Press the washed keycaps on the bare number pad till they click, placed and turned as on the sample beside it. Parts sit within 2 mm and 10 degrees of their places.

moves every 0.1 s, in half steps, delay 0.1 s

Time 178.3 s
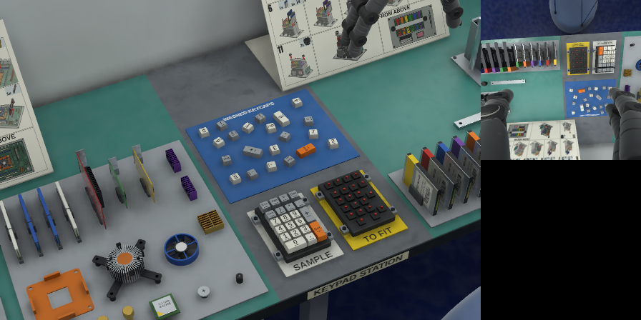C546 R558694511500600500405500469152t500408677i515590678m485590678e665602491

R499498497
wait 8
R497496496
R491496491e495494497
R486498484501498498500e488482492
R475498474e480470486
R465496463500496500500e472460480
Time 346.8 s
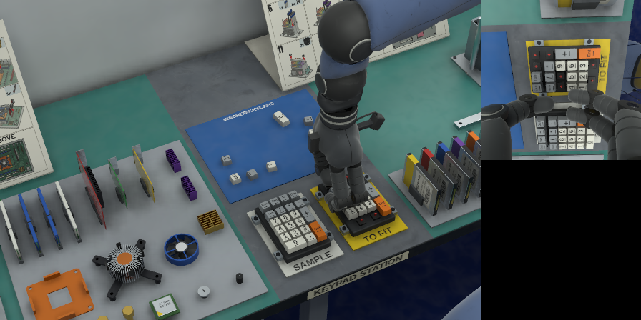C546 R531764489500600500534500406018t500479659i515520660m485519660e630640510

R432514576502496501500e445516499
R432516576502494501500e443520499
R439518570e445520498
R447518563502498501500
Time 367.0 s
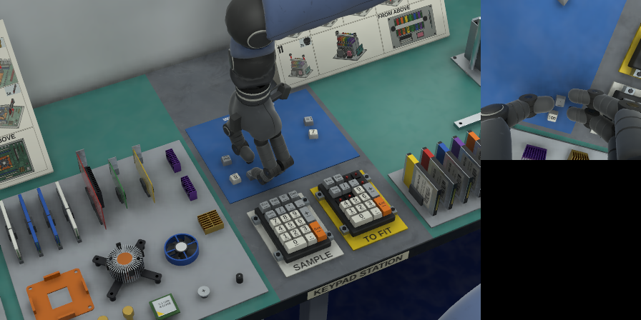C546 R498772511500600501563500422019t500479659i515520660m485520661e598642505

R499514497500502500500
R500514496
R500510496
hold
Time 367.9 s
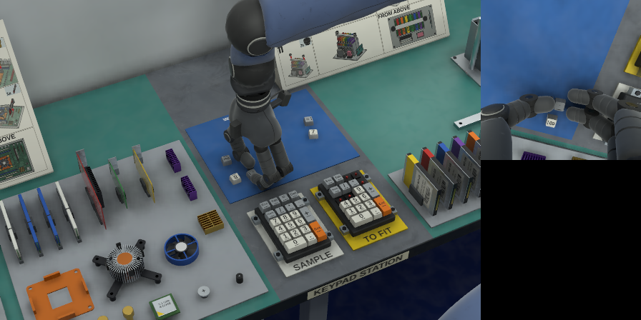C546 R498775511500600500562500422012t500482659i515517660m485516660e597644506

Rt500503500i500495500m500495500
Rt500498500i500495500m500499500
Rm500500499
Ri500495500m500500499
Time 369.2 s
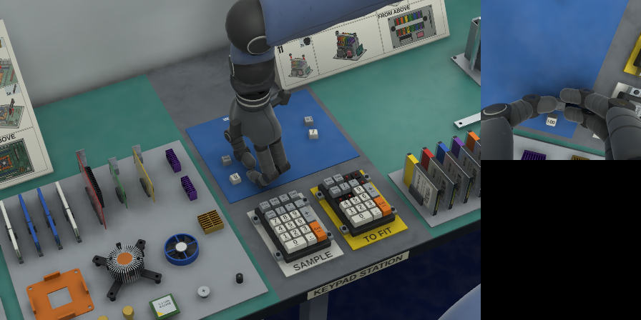C546 R498774511500600500562500422006t500483659i515508659m485515661e597644506

R503466495500494500500e503476495
R517464493500484500500
R538466490500468500500
R565474485500444500500
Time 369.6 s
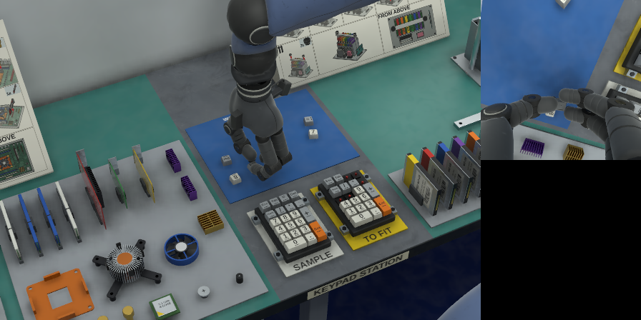C546 R501767510500600501569501427005t500484658i515506659m485516661e602636505

R587484482498426499500
R596494476499414497500e570456499
R601498476499406497500e574452494
R605496478498404499500e580456492
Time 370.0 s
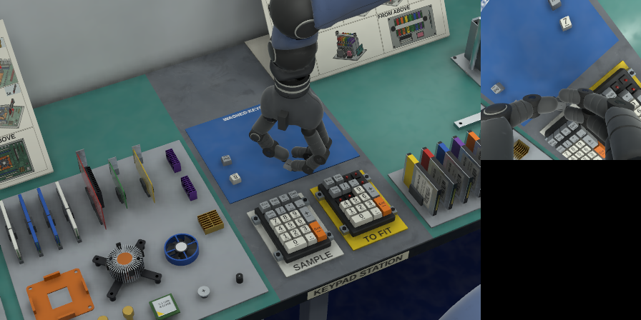C546 R518765507500600501595500469005t500484658i515506659m485516661e614628505

R603498477498408499500t500503499i500499500m500493497
R591498478498418499500
R570500481499438497500
R542500487499460497500
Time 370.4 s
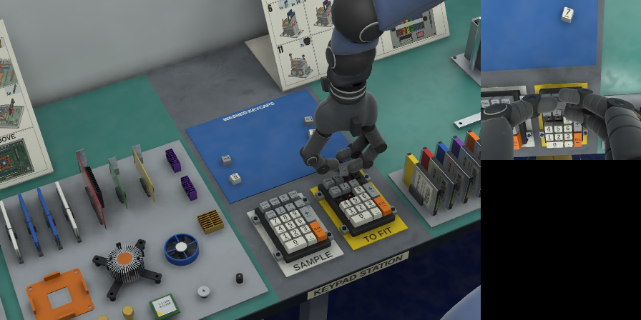C546 R540765503499600500593500537004t500484659i515506659m485515661e631619503

R521502490498478499500
R506500496500492500500
hold
R499496497
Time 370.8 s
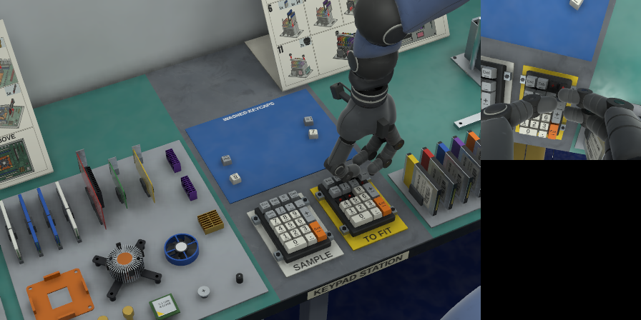C546 R546765501500600500583500555004t500483659i515505659m485515661e636617503

hold
hold
R499504497500504500500
R500510496500506500500
R499512497
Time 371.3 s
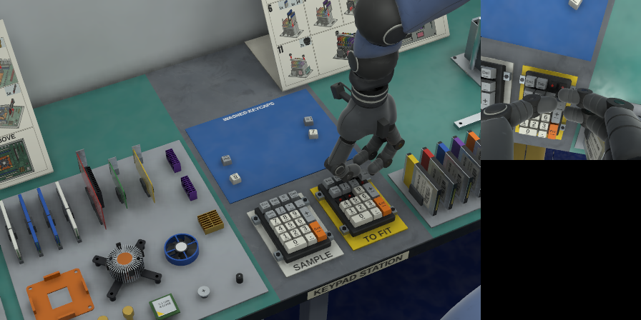C546 R546766501500600500584500554004t500483659i515505658m485515661e636618503

R499510497500502500500e492508503
R499510497
R499508497
hold
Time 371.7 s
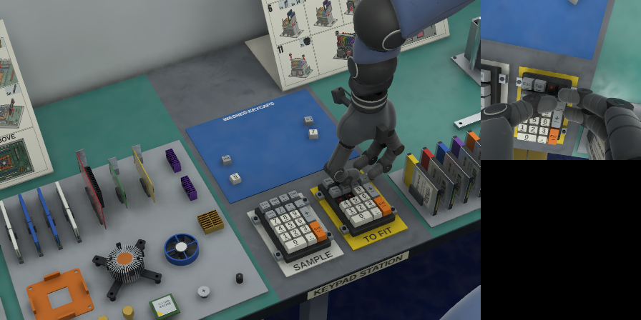C546 R546769501500600500585500553004t500483659i515505658m485515661e635619503

R501502498
hold
hold
Rt500502499m500497498
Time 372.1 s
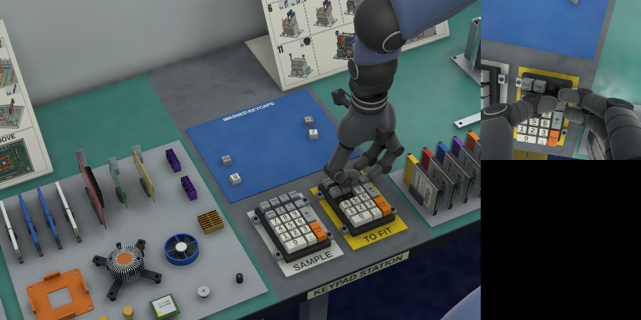C546 R546769501499600500585500553004t500484659i515505658m485515661e635620504

R500500496t500500501m500499500
R501498498t500498500i500502500m500502500
Rt500497500i500503500m500503500
R499496497t500495500i500505500m500505500
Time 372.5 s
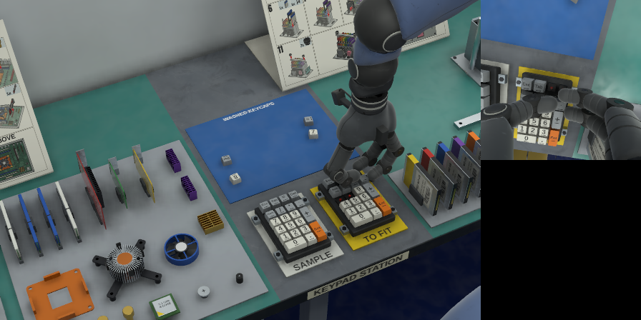C546 R547769501500600500585500553006t500483659i515506658m485516661e636620504

R497492496t500493501i500511501m500505500
R497486496t500496500i500511501m500502499
R499484497t500499500i500509501
R499488497t500502500
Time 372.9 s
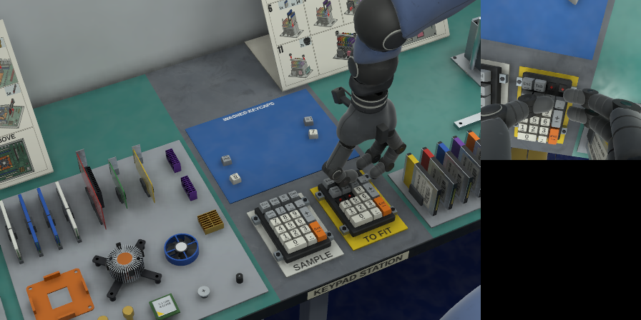C546 R546767501500600500585500553019t500477659i515516659m485520661e636618503

hold
hold
R518500500504500493500
R533500501507500486500
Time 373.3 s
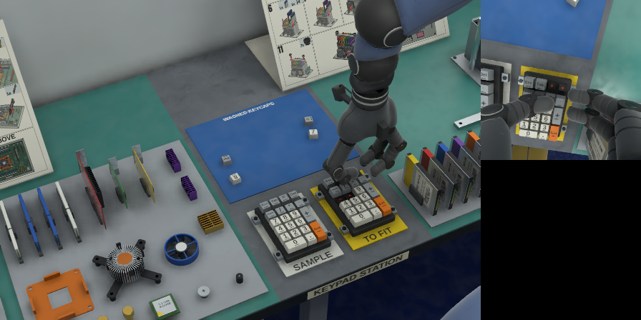C546 R547766501500600500585500553018t500479659i515519660m485520660e636618503

R522504500507500490500
R504506497
R499510497
R498512499
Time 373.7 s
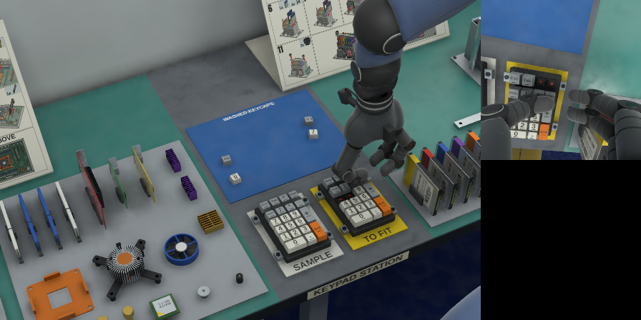C546 R551768502506600504585493552018t500479659i515519660m485520660e633617502

R500508500
hold
Rt500499501
hold
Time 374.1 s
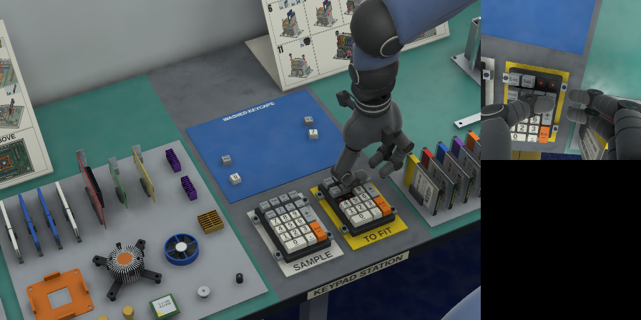C546 R551769502506600504585492553017t500480658i515519660m485519660e632617503

Rt500499502
R501494498499500502500t500498502
R500484500497502505500
R495478511496502507500t500499501e539516506
R489476523496504507500e543532512
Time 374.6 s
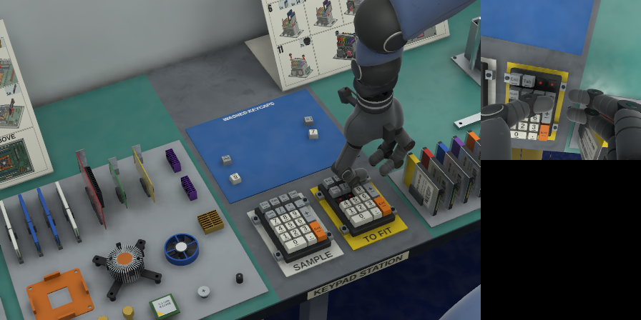C546 R551766503503600502585496552019t500478659i515519660m485520660e637618503

R475484546497508505500t500501499e522534515
R460494567497510505500e492528512
R448502588499512502500e468524511
R445510602500516500500e449532513
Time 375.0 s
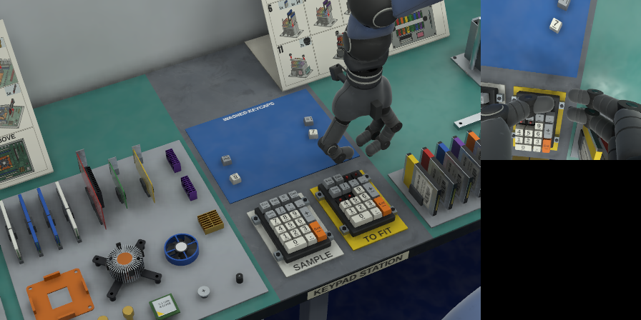C546 R544765515500600500588500547019t500479659i515519660m485520660e638623505

R443514606502516501500e440536513
R446516601502514501500e437540511
R451516590502514501500e437540509
R459516574504512502500
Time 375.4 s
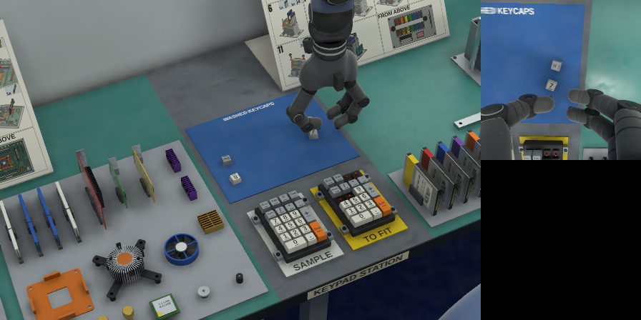C546 R532768538501600498593500536018t500479658i515519660m485520660e625630507

R469512554504508500500
R481510531504506500500
R488504512
R496498503
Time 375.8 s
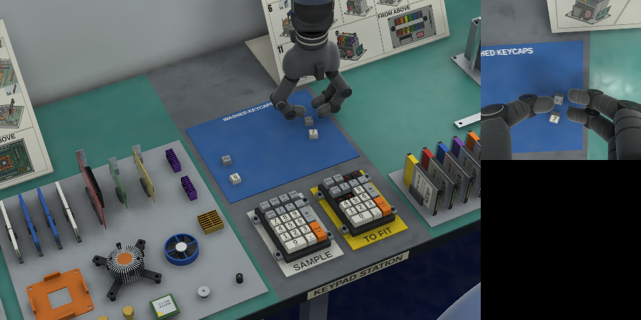C546 R526772548500600500595500530018t500479658i515519660m485520660e616635508

hold
hold
R497504496
R495510497
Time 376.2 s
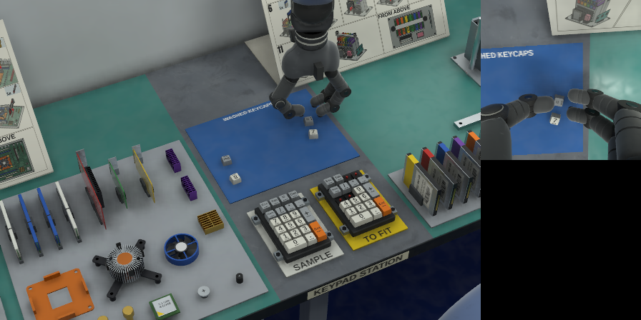C546 R526772548500600500595500530018t500479658i515519660m485520660e616635508

R495514496
R498514495
R500508496
hold
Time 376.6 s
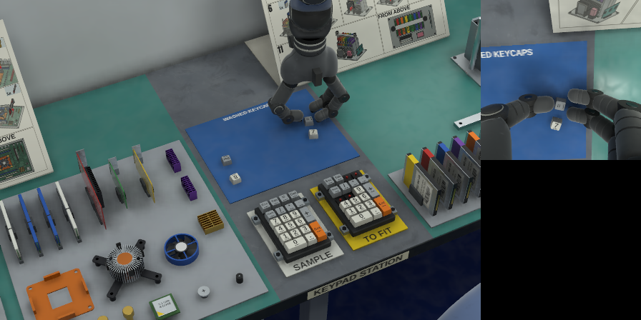C546 R525775548500600500595500530018t500479658i515519660m485520660e615638508

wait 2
Rt500505500i500495500m500495500
hold
Rm500495500
Rt500503500i500495500m500495500
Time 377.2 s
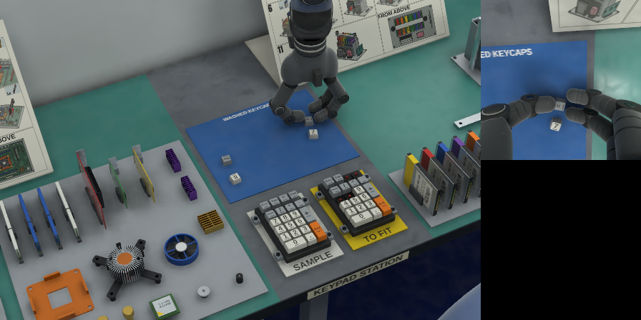C546 R525775548500600500595500530012t500482658i515516660m485517660e615638508

Rt500498500i500495500m500499500
hold
Ri500495500m500500499
Rt500501500i500501500m500499499
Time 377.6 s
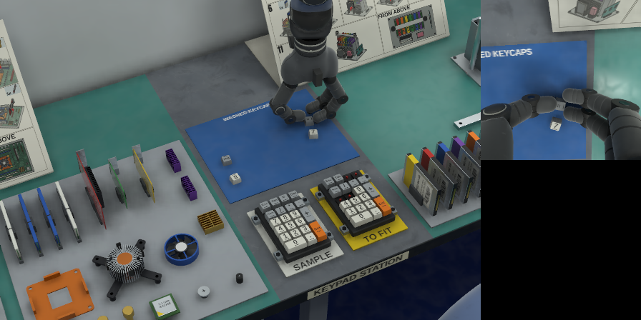C546 R525775548500600500595500530009t500482659i515511660m485515661e615638508

Rt500503499i500500499m500498499
Rt500504500i500497500m500497500
Rt500501500i500500501m500499500
R499494497t500503499i500499500m500498499
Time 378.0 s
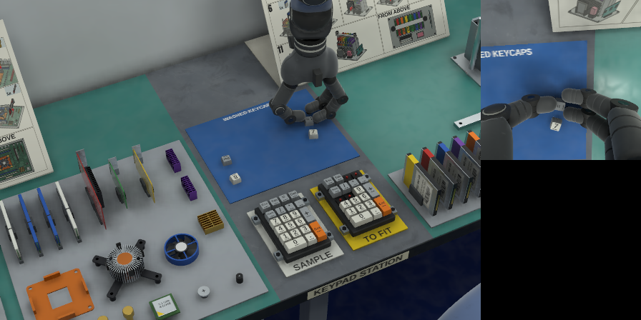C546 R525775548500600500595500530007t500483659i515510659m485515660e615638508

R500488496t500504498i500499499m500497498
R500480496
R499470497t500504498i500498499m500495498
R500464491500504500500
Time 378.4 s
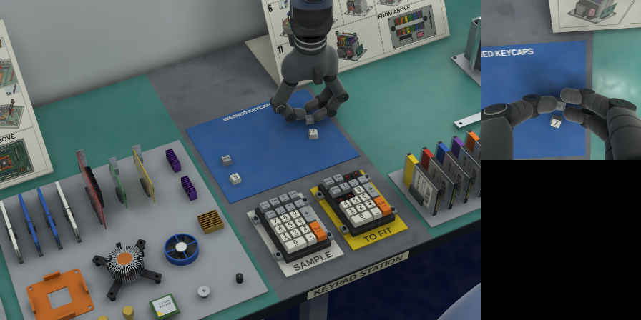C546 R525772548500600501595500530006t500484659i515508659m485515661e616635508

R503464481500514500500t500504498
R511470463500530500500i500499500m500494497
R523476440498548499500
R531486424498562499500
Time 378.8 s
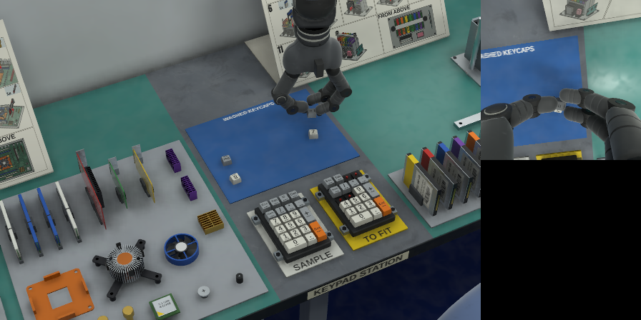C546 R527766544500600501598500519005t500484659i515507659m485516661e620633508

R535494415500572500500e561530512
R535500410500576500500
R533502407498576499500
R527502409498574499500
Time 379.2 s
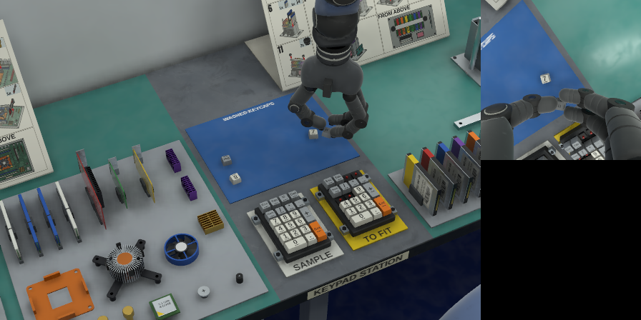C546 R535765526499600501594501467005t500484659i515506659m485516661e634637510

R524504414498570499500
R524504420498564499500e525518503
R517504444498546499500
R509500464498526499500
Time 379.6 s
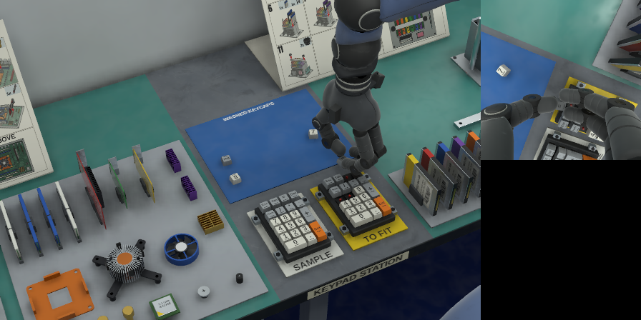C546 R541766507500600501564501423005t500484659i515506659m485516661e642641511

R503500484498512499500
hold
R499498497498500499500
hold
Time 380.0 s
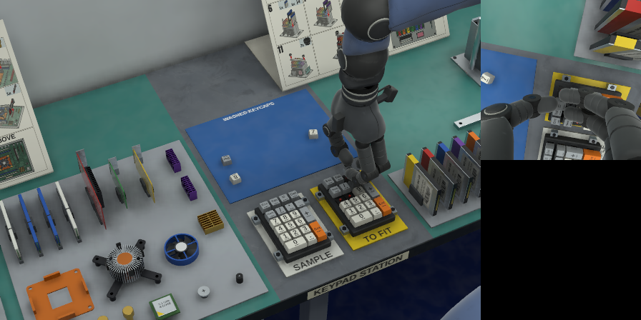C546 R543766503500600501553501415005t500484659i515506659m485516661e643642511

hold
R496500498500502500500
R496504498500506500500
R496506498
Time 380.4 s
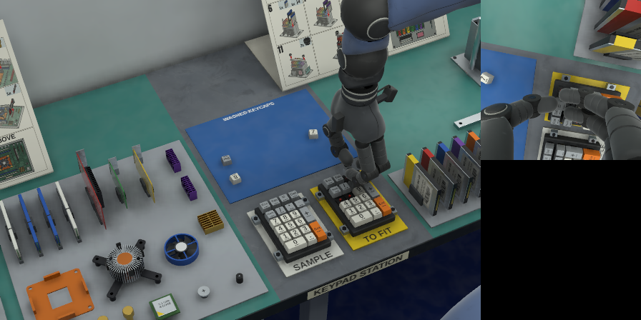C546 R542766503500600500553500415005t500484659i515506659m485516661e643642511

R498508499
R498508499
R497508496
hold
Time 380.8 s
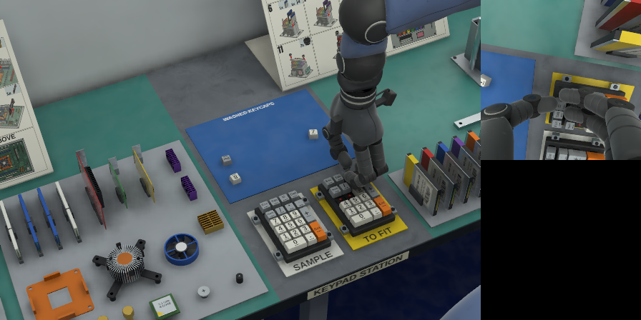C546 R542769503500600500551500414005t500484659i515506659m485516661e642644512

hold
hold
R498500499t500502499m500497499
R498498499t500500499m500499500
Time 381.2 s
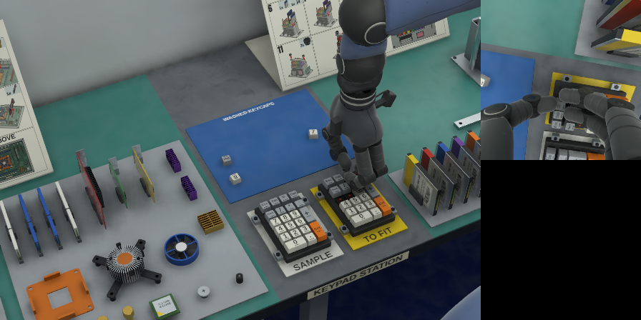C546 R542769503500600500551500414005t500483659i515506659m485515660e642645512

Rt500498500i500502500m500501500
R499496497t500497500i500503500m500503500
R497494496t500495500i500505500m500505500
R497492496t500495500i500511501m500506500
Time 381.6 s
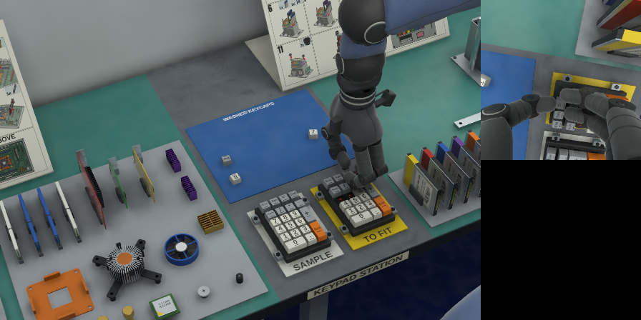C546 R542769503500600500551500414009t500481659i515508659m485517660e642644512

R497490496t500498500i500510501m500502500
R499488497
R499490497
hold
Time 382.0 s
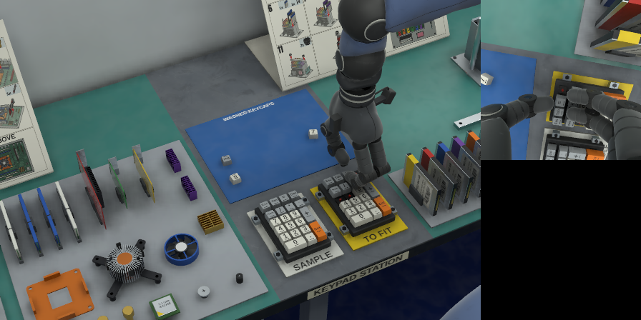C546 R542767503500600500551500414019t500478659i515518660m485520660e642644511

Ri500501500
Rt500500499
R500498496
R502498479494500495500e488478496
R503498466488500492500e477464493
R502500474e482480496
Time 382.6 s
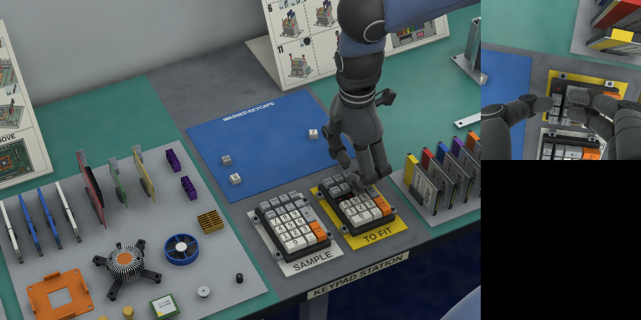C546 R542767500502600497551496414019t500478658i515519660m485520660e641641511

R501506489496500498500e497502501
R499510497
R501510498
hold
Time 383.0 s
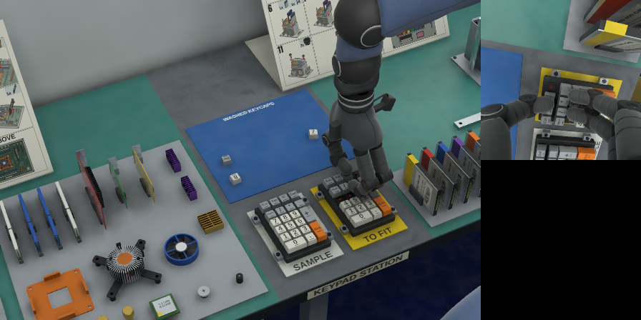C546 R543769498504600494551493414018t500479658i515519660m485520660e638639510

R500502496t500500501
Rt500500502
R499502497
R499500497
R500494496502500501500
R499486497504500502500
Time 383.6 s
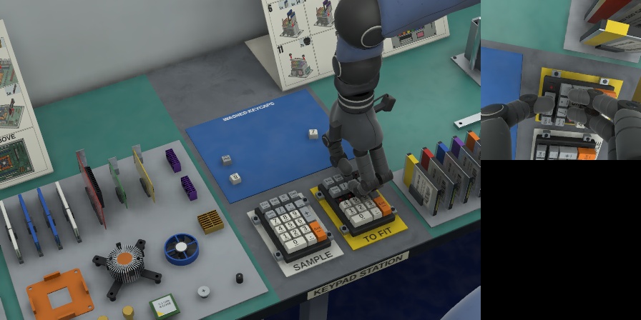C546 R543769498503600494551494414018t500479658i515519660m485520660e638639510

R494478508505492503500
R487476522507480504500
R477490547505462503500t500500499
R469504572504446502500e470488497
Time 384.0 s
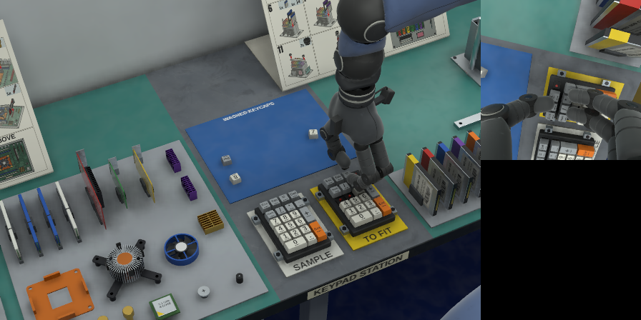C546 R542765501501600499558498418018t500479659i515519660m485520660e639636510

R463512589502436501500e456478494
R458514595501430503500e447484494
R459516591501430503500e444496497
R467516580502438501500
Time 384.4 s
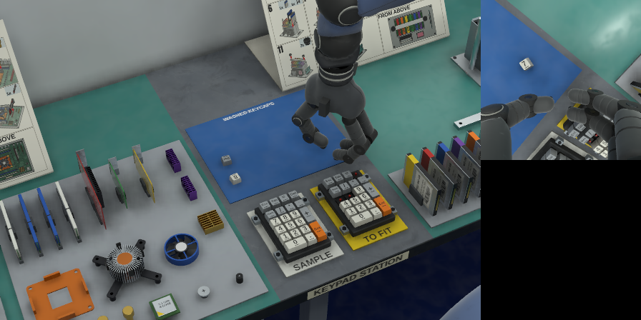C546 R533768520501600499589499454018t500479658i515520660m485520660e629632508

R476512562504452502500
R483508539504470502500
R491504518502486501500
hold
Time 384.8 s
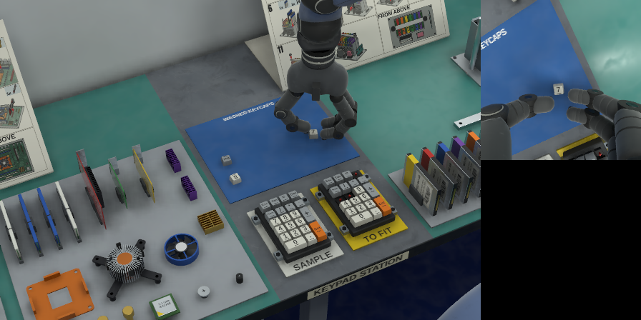C546 R527771535500600500600500490018t500479658i515520660m485520660e620633507

hold
R499502497
R499510497
R500516496
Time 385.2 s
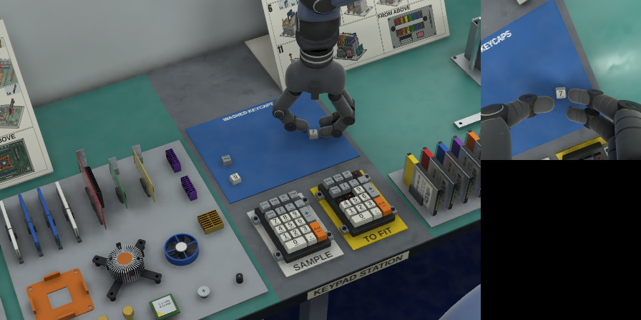C546 R527772535500600500600500491018t500479658i515520660m485520660e620633508

R501516498
R501508498
hold
hold
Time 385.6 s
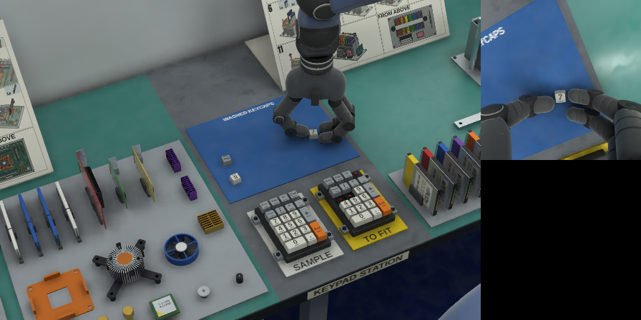C546 R528775535500600500600500491018t500479658i515520660m485520660e619635508

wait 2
Rt500505500i500495500m500495500
hold
Ri500495500m500495500
Rt500503500i500495500m500495500
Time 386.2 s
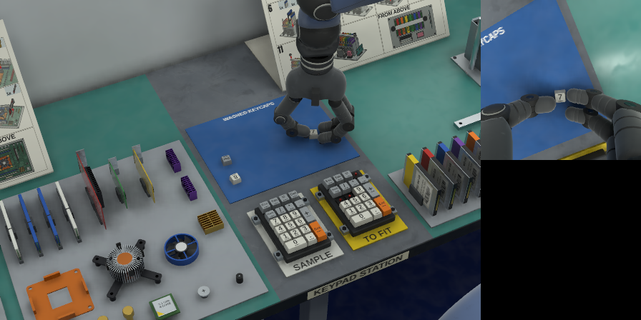C546 R528775535500600500600500491011t500483658i515516660m485516660e619635508

Rt500498500i500499500m500495500
Ri500500499m500495500
Rm500495500
Rt500502499i500498499m500500499
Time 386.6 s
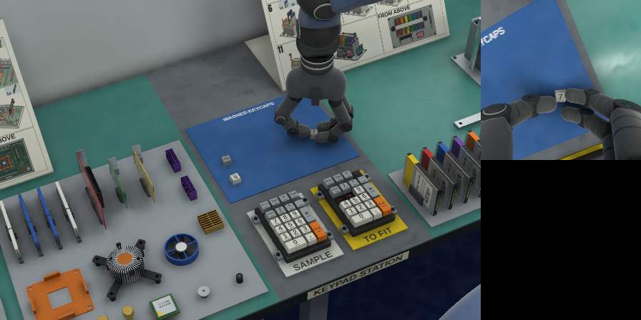C546 R528775535500600500600500491009t500482659i515515660m485511660e619635508

Rt500504498i500497499m500499498
Rt500506500i500496501m500498500
Rt500501500i500499500m500499500
R499494497t500503499i500498499m500498500
